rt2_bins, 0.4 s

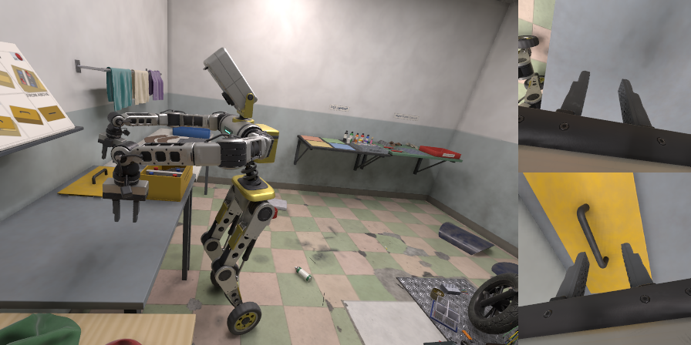R 620 -301 947, 22 -9 -97, -87 43 -23, 43. L 532 315 962, 6 -3 -100, 97 -22 7, 39. Base. Camera 492 1041 1400, -45 -82 -35, -89 44 13

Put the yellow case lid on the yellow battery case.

0 151 125 112 124 126 144 154 128 128 128 128 128 128 165 128 128 128
